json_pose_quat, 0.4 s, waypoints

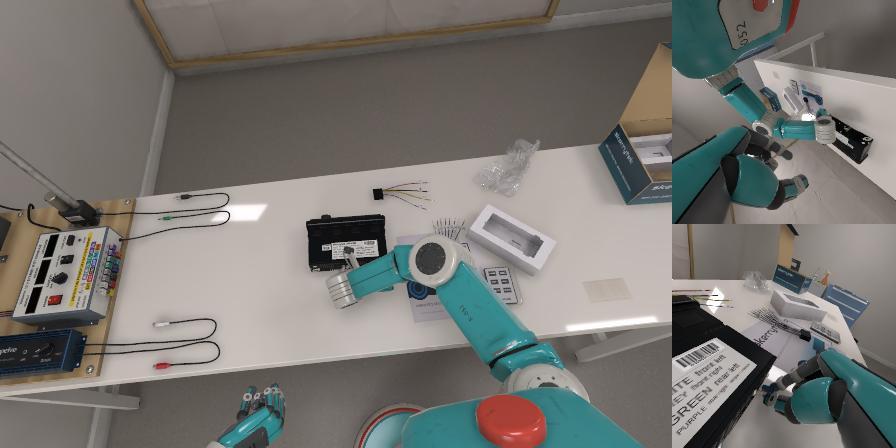R 345 -270 25, 29 -42 -86, -74 -67 7, 0, tips 9 23 83, 11 34 83, 4 29 45, -6 28 39, -14 27 36. L 312 56 288, 66 -52 -54, 68 73 13, 10, tips 9 -17 82, 10 -45 83, 4 -29 49, -6 -27 44, -14 -25 40. Camera 181 4 808, 36 -33 -87, -77 -64 -7
{"right": {"position": [0.345, -0.270, 0.025], "rotation": [0.138, 0.885, -0.384, 0.226], "gripper": 0.000, "thumb": [0.009, 0.023, 0.083], "index": [0.011, 0.034, 0.083], "middle": [0.004, 0.029, 0.045], "ring": [-0.006, 0.028, 0.039], "little": [-0.014, 0.027, 0.036]}, "left": {"position": [0.312, 0.056, 0.288], "rotation": [0.466, 0.350, 0.804, -0.124], "gripper": 0.010, "thumb": [0.009, -0.017, 0.082], "index": [0.010, -0.045, 0.083], "middle": [0.004, -0.029, 0.049], "ring": [-0.006, -0.027, 0.044], "little": [-0.014, -0.025, 0.040]}}

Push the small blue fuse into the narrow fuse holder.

{"right": {"position": [0.343, -0.270, 0.024], "rotation": [0.116, 0.859, -0.426, 0.259], "thumb": [0.011, 0.032, 0.080], "index": [0.012, 0.028, 0.081], "little": [-0.014, 0.027, 0.035]}, "left": {"thumb": [0.010, -0.017, 0.082]}}
